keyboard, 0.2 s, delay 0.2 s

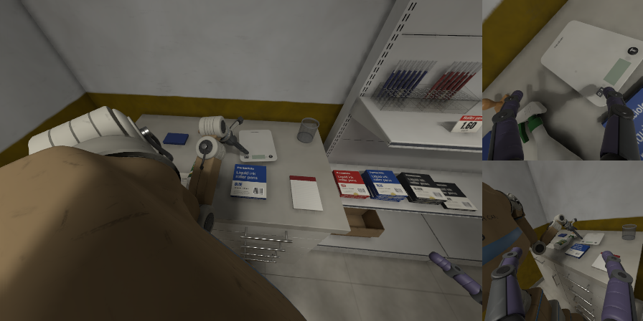R 275 299 13, -64 7 77, 75 29 60, 126, tips 0 -74 146, 0 74 147. L -27 499 551, 25 76 59, 67 31 -68, 126, tips 0 75 146, 0 -74 147. Camera 585, 0 75 66, 100 0 0

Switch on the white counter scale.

L> d2 f10 w1
